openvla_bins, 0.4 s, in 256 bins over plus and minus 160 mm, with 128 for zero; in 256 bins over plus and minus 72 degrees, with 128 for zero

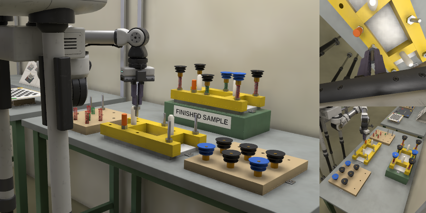R -81 -19 1414, -3 98 21, 92 -5 38, 9. Base. Camera 407, 2 -98 -21

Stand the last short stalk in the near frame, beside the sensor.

130 162 123 128 128 128 0 128 128 128
